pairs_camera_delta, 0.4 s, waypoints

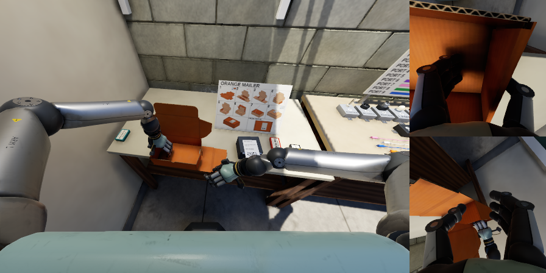R 37 183 663, -67 33 67, -48 49 -72, 44, tips 0 -32 145, 23 30 147, 0 31 147, -23 30 146. L -248 86 791, -2 62 79, -99 -11 6, 61, tips 0 40 145, 23 -38 147, 0 -39 147, -23 -38 147. Base. Head 0 52. Camera 1495, 0 -62 -78

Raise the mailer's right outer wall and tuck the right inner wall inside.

R: position x=+22 y=+43 z=-4 rotation rx=-14.8 ry=+6.0 rz=+30.3 grip=+1 thumb thumb_x=+0 thumb_y=+0 thumb_z=+0 index index_x=+0 index_y=-1 index_z=+0 middle middle_x=+0 middle_y=+0 middle_z=-1 ring ring_x=+0 ring_y=+0 ring_z=+0 | L: position x=-1 y=+8 z=+9 rotation rx=-0.2 ry=-1.4 rz=+0.8 grip=-1 thumb thumb_x=+0 thumb_y=+0 thumb_z=+0 index index_x=+0 index_y=-5 index_z=+1 middle middle_x=+0 middle_y=+1 middle_z=+1 ring ring_x=+0 ring_y=-5 ring_z=+1 | base forward=+0 left=+0 turn_left=+0.0
